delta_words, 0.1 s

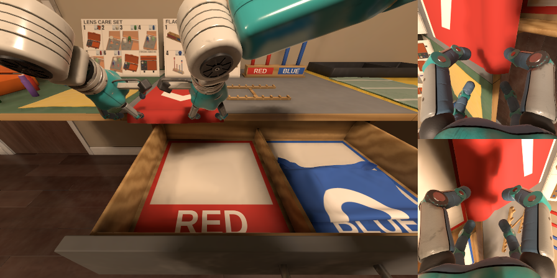R -2 151 364, -1 69 72, 70 -51 50, 60, tips 0 -39 123, 35 0 123, 0 35 123, -37 0 123. L -214 149 363, 0 68 73, 70 52 -48, 63, tips 0 38 123, 38 0 123, 0 -38 123, -38 0 123. Base. Head 0 36. Camera 1001, 0 59 81, 100 0 0

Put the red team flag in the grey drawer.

R down 26 near 3 tipaway 4 open 2t500501500i503500500m500503500r499500501 L down 28 near 4 tipaway 5 close 1t500499500i499500500m500500500r500500500 B500500500
